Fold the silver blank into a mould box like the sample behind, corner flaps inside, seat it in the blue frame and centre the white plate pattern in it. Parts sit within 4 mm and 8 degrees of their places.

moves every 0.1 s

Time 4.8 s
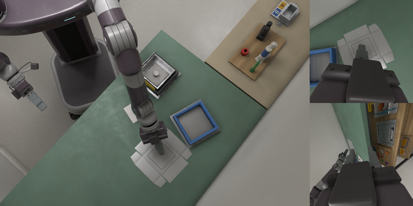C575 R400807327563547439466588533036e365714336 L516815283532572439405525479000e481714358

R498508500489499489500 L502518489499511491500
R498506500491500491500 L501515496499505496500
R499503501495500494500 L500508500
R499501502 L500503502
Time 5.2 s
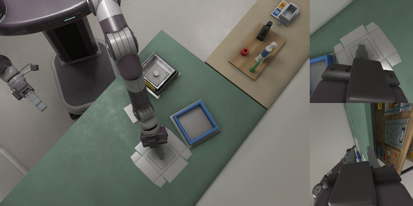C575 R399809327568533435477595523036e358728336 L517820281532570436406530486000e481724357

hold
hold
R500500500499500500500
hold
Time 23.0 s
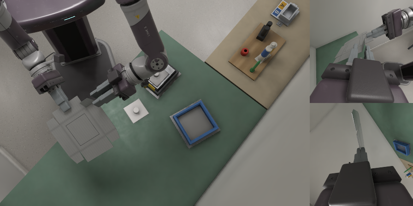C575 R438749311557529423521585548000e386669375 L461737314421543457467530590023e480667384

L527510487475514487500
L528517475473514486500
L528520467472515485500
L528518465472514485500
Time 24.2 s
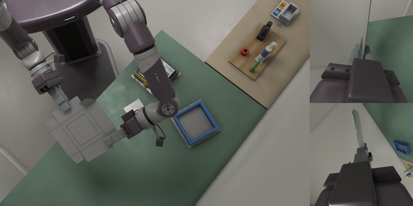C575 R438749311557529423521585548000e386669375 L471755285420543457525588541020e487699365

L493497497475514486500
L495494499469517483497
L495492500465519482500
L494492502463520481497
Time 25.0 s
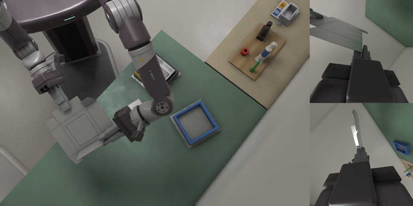C575 R438749311557529423521585548000e386669375 L467751286420543457560546435008e484694366

L495497505473515486500
L497498504481510490500
L498499503491505495500
Le502499497
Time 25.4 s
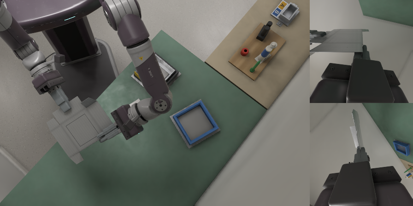C575 R438749311556529423521585548000e386669375 L465750287421543457553515416005e484692367

hold
hold
L501500499509495505500
L502500497520489511510
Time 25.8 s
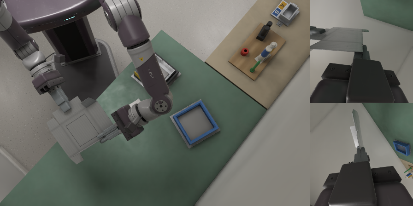C575 R438749311556529423521585548000e386669375 L466750286420543458556526421005e484692366

L503501496529484515504
L504502497533482517505
L506501499531483516500
L509499502525486513500
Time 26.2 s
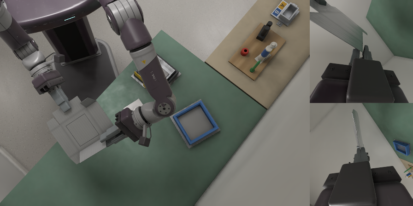C575 R438749311557529423521585548000e386669375 L468751285420543458559569459014e485695365

L513495507514492507500
L515490509502499501497
L510490509489506494500
L503492507478512489497
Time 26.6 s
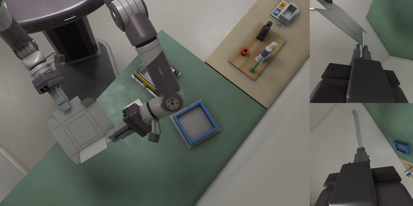C575 R438749311557529423521585548000e386669375 L474748288420543457560566455007e488694367

L497494506471516485500
R499498500499500502500 L495495505468517483497
R498495499495497507500 L495497505472515485500
R497491497489494514500 L497498505479512489500
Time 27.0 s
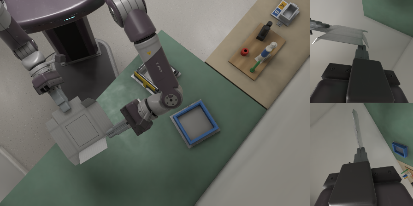C575 R438749310557529423516588545000e386668376 L473747290421543457557529423001e487691369

R498486496483491523500 L498498503488507494500
R500482496478489530500
R502480497476488532500e497487502 Le500503499
R505479498475487533500
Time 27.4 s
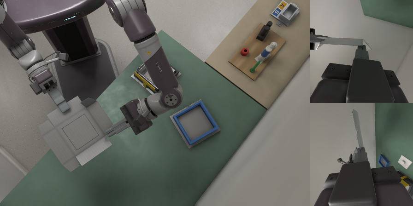C575 R439741308557529423466594511000e383664377 L472746290420543458553518417001e487691369

R508481500475487533500
R510482503475487533500
R511483506475487533500
R512485507475488531500
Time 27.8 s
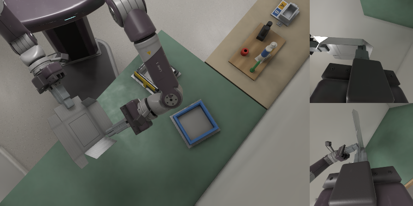C575 R444733309558529424428562469000e382660380 L472746290420543458553518417001e487691369

R512489507479489527500
R510492506483491522500
R505495504489495513500
hold
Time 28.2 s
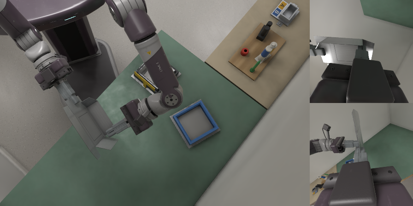C575 R448731311558530424419532451000e383658382 L472746290420543458553518417001e487691369

R497498501501501497500 L499500501501499500500
R495500499505503491500 L499500500503498501500
R490503497512507482500 L500500500507496503500
R486506495518510475500 L500501499511494505510
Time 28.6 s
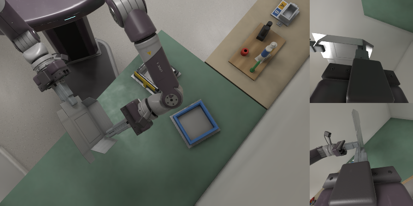C575 R446732310558529424422548459000e382659381 L473746290420543458555524420001e487691369

R486508495519510473500 L501501499512493506500
R488510497518510475500 L501499499512493506511
R491508499514508481500 L504497501510494505500
R494506500509505487500 L509495504508496503500
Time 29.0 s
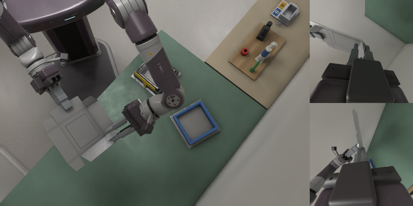C575 R441736308557529423443582488000e382661379 L474746290420543457560544433021e488692369

R497503500505502493500 L512492508505498502500
R498501501501500500500 L512492509
R498502502494497509500 L507493509501500500500
R498504502486494518500 L500494510
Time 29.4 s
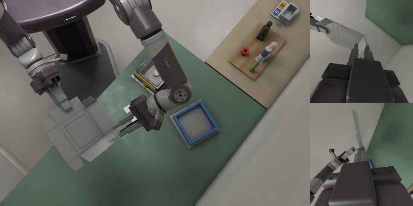C575 R441738308557529423439578484000e382661378 L479744293420543458560547436021e490691371

R498506502480490526500 L497496510501500500500
R498508502477488531500 L496496511502500500503
R498508502476488533500 L496496513503500500500
R498508502475488534500 L497495514
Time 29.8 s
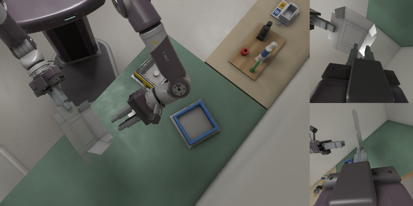C575 R440741309557529424419531451000e384663376 L478742298421544459560549437024e489686373

R497508503474487534500 L497494514502500500500
R497508503475487534500 L496494514503499500500
R497509502475487534500 L496495515503499499500
R498508502475487534500 L496495514502500499500
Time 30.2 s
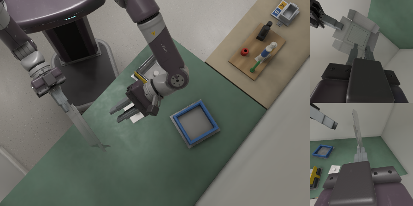C575 R440745309558530424428475436000e386665374 L477740303421546459561551440024e488680377

R498508502475488534500 L496495513502500500500
R498508502475488533500 L497495512502500500500
R498507502479489528500 L498496510502501500500
R498505502484492521500 L497497508502501500500
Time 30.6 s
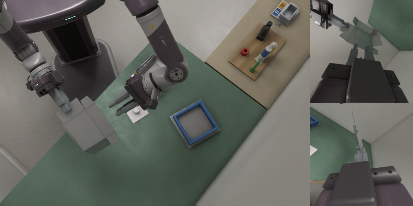C575 R439749310557530424467423445000e388667372 L476739308421547461561553441024e487676380

R498503501491496512500 L497497506
R499500501497499505500
R499499501499500501500
hold
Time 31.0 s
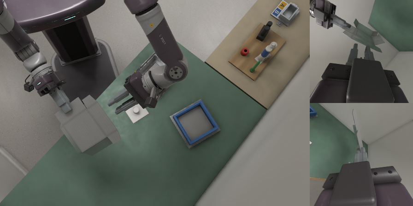C575 R439750310557530423475418449000e389668372 L476738309421548461561553442024e487675381

hold
hold
L494499505511492505500
L488498509522485511500
L484497512530481515500
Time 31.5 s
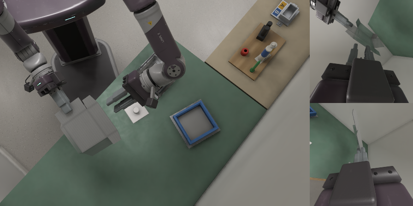C575 R439750310557530423474418449000e389668372 L474738311422547460562567458024e485673382

L483497513535479517500
L482497512536478518500
L482497511536478517500
L482499510534480516500
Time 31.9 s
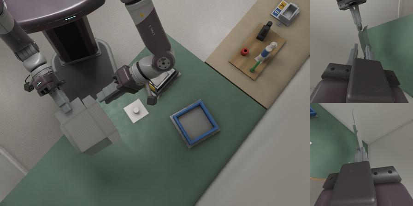C575 R439750310557530423474418449000e389668372 L466737316422548459544588519024e481667386

L481501507528484514497
L480505501516491509497
L480509496504498502497
L485510496492505495497
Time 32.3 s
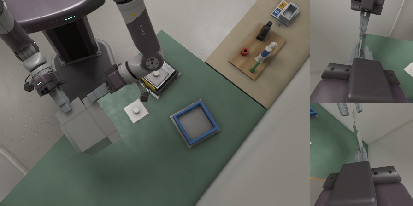C575 R439750310557530423474418449000e389668372 L458740316422548460527584548020e477666385

L492508499481511490500
L499506501472517487497
L502505502467520484500
L504505501465521482497
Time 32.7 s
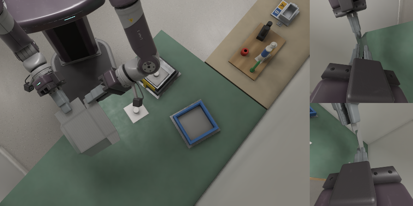C575 R439750310557530423474418449000e389668372 L457743316422548460550587506015e477668384

R499499501 L504505499464521482500
L504505498463522482497
L504505497462522481500
R499499501500499500500 L504503497463522481497
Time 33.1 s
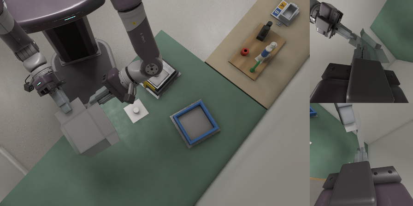C575 R439750310557530423474418449000e389668372 L459746314422547459562556445008e479671383

L503502496464522482500
L503501496470518485497
L502500497480512490500
L500499501499501499500
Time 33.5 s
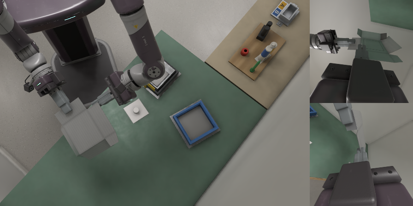C575 R439750310557530424475418449000e389668372 L460747313422547460551511415000e480673381

L497498504516490508513
L496497506528483514500
L496495507534480517515
L500492508533481516500
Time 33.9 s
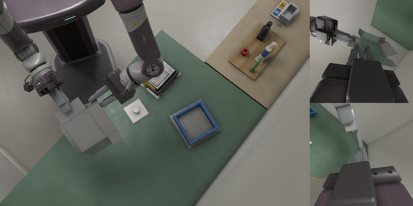C575 R439750310557530424475418449000e389668372 L460746314422548459561542433023e479671383

L506490508529483514500
L513489504525485513500
L518489497523486512500
L521494482524485512500
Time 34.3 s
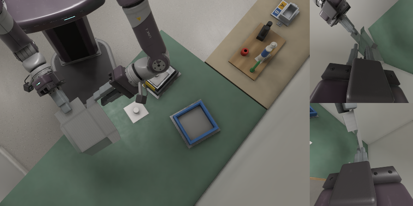C575 R439750310557530424475418449000e389668372 L465742316422547460558578479023e481670384

L524501468526484512500
L525506461527484513500
L526509460527483513500
L524512463525484512500
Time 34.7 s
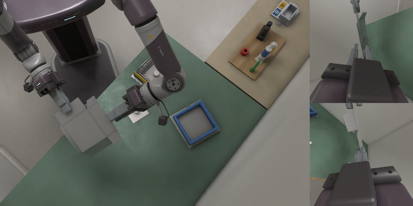C575 R439750310557530424475418449000e389668372 L476744300422548461541588526023e488683374

L518515467522485511500
L504515475515489508500
L491514483509493505497
L487511491512491506500
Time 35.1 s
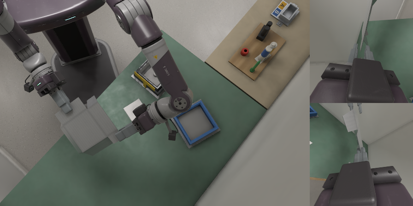C575 R439750310557530424475418449000e389668372 L480751289422548461523582553020e491698367

L489508497518488509497
L495505502525484512500
L498504505530481515497
L499503507534479517500
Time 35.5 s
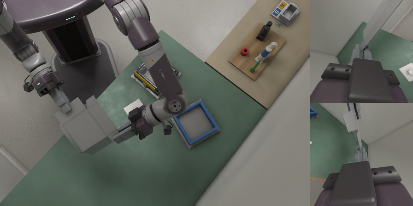C575 R439750310557530424475418449000e389668372 L477754288422548460494559581014e489698367

L498503508536478518497
L496501509537478518500
L495500509537478518497
L495499508536478518500
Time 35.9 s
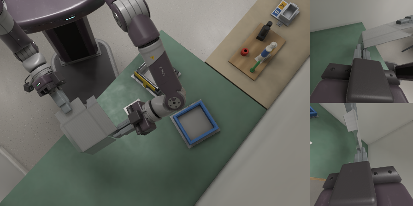C575 R439750310557530424475418449000e389668372 L476755292422548460455502589007e489695368

L495498507534480517497
L496497506527484514500
L498498504518489509500
L499498502509495504500
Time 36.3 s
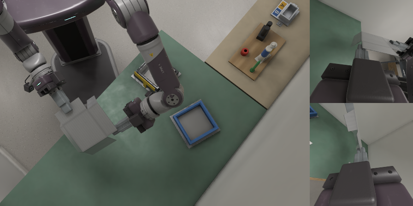C575 R439750310558530424475418449000e389668372 L475755294422548460439458568001e489692369

L499498501
hold
hold
L501506508506496504500
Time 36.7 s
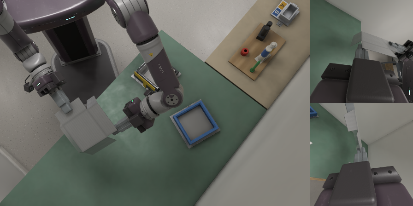C575 R439750310558530424475418449000e389668372 L474754294422548460439456566001e488692369

L501514516514492508500
L500518524520488510500
L497519530524486512500
L494516534525486513500
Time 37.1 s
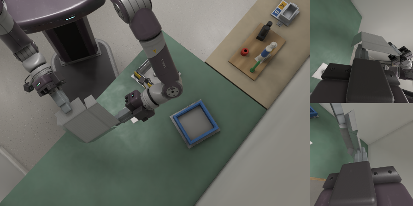C575 R439750310558530424475418449000e389668372 L474763305422547459439428534001e490690371

L490513535525486513500
L486508536525486513500
L483503536525486513500
L480497534525486513500
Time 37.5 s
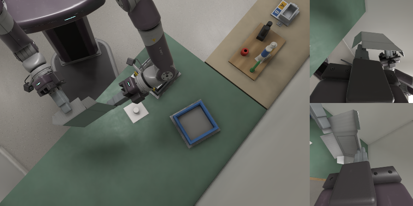C575 R439750310557530424475418449000e389668372 L469767320422547459452413490001e490684377

L479493532524487513500
L480490527522488511500
L483490520517491509500
L493496507505498503500
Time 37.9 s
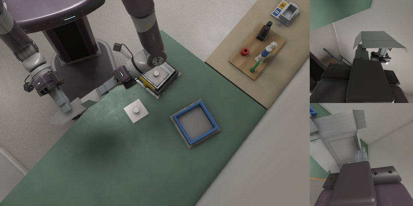C575 R439750310557530424475418449000e389668372 L462764330422548459469414459001e487675382

L504502494494505497500
L513507482484511492500
L518508473477514489500
L519504468473515487500
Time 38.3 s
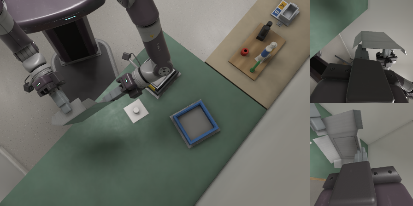C575 R439750310557530424475418449000e389668372 L468767321421548460453412488001e489681378

L517499466472516486500
R499500502501501500500 L514494465472516486500
R499500503502503499500 L510490467474515487500
R500502507508509494500 L506489475480511491500
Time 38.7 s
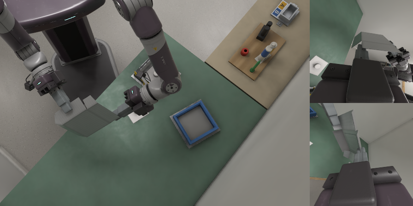C575 R439750310555531422471420447000e389667373 L474764307421548461440427532001e491689373

R502504511515516489500 L503491484487507494500
R505503515521522484500 L501494493493503497500
R507503518526526481500 L499497499497501499500
R510500519527528479500
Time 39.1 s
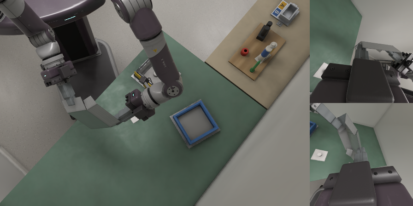C575 R441752317534548419435450442000e393664380 L475763304422548459438433541001e491690372

R513498518527528479500
R515495515527528478500 L498500500
R516492512527528478500
R517490509526528478500
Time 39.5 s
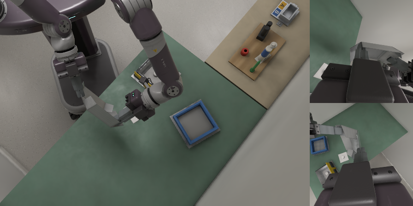C575 R447751323520569431408489463000e395658384 L475763303422548459438433540001e490690372

R516488506524526480500
R512489503518520484500
R508491500511513489500
R503494497505507494500
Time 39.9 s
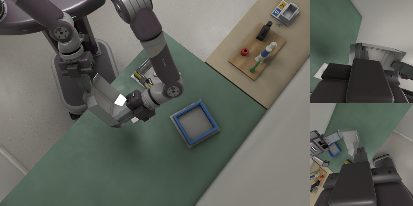C575 R453747326518584449402517495000e395655382 L475763303422547459438433540001e491690372

R500497496499502498500
R496501495492495503500 L497499503499502499500
R492504494486488508500 L497500503497503498505
R487506492479481512500 L497500502494505498500
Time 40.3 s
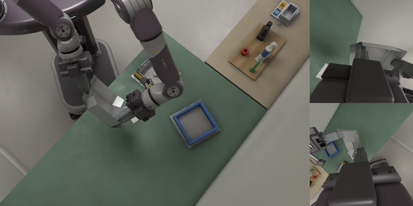C575 R451748325518579441402508481000e395656383 L475763303422548460438435544002e491690372

R484507491475476515500 L498500501493506497516
R486506492478478515500 L500499501491506496500
R488504493482482512500 L502498501490506495505
R492501496488488507500 L509495504493504496500
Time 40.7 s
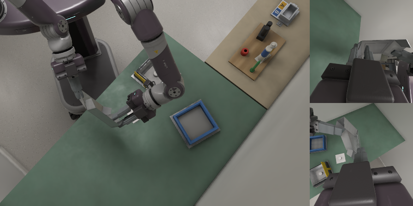C575 R446751321525563426414480454000e395659383 L476763304421547460438446557022e491692371

R496500498494494504500 L515490508496502497500
R498500499497498502500 L520486512498501499500
L522485513
L519487511
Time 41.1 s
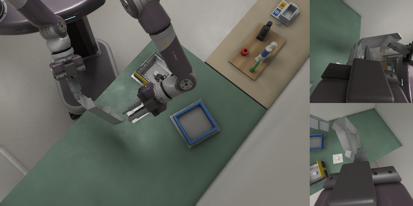C575 R445752321526561425416476452000e395660383 L485758308422547460438448559022e495690375

L514490509
L507494505
hold
hold
R498499501 L498499501
